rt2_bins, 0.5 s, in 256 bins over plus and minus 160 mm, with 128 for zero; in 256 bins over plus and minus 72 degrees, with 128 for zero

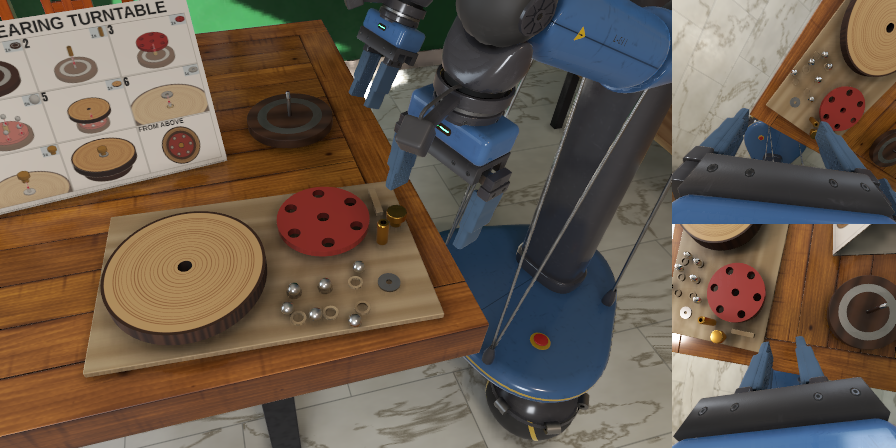R 412 -153 146, 44 -1 -90, -2 -100 0, 34. L 553 158 211, 10 -9 -99, 9 -99 10, 94. Base. Camera 860 442 584, -39 -60 -70, -83 55 -1

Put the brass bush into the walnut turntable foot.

0 128 128 128 128 128 128 164 128 128 128 128 128 128 0 138 145 128
